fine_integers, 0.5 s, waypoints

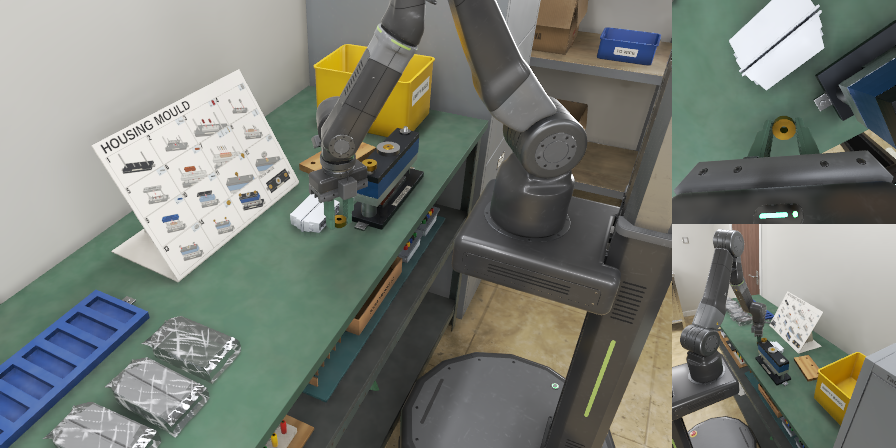R 409 147 57, 0 0 -100, -51 -86 0, 30. Base. Camera -60 1014 761, 39 -71 -59, -88 -47 -2
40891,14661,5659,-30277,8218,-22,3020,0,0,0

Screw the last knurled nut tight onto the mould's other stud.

40066,9739,16710,-30321,8306,-64,0,-2,-1,0
